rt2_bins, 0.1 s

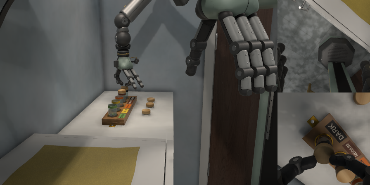R 282 -613 89, 0 0 -100, -35 94 0, 19, tips 0 -21 129, 23 103 129, 0 16 131, -23 103 129. L 433 219 290, 0 0 -100, 0 -100 0, 126, tips 0 76 145, 23 -74 147, 0 -74 147, -23 -74 147. Base. Camera 711 522 360, -40 -88 -25, -91 41 -2

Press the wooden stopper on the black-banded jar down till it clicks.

0 128 128 128 128 128 128 224 128 127 127 128 128 128 128 127 127 128 128 128 128 128 128 128 128 128 0 128 128 128 128 128 128 128 128 128 128 128 128 128 128 128
